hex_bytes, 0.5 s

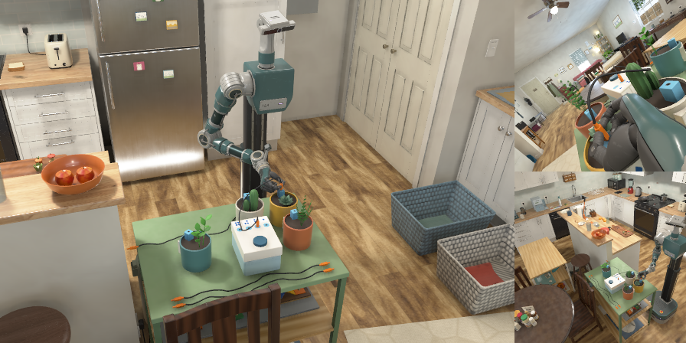R 137 1220 1790, 81 26 -53, -52 -12 -85, 0, tips 20 37 106, 19 58 107, 7 45 62, -11 43 55, -22 42 51. Base. Camera 1374, 1 54 84, 100 -2 0

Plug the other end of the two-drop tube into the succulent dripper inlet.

81B8107FC80D838843FFF800800800800800800800800800800800800800800800800800800
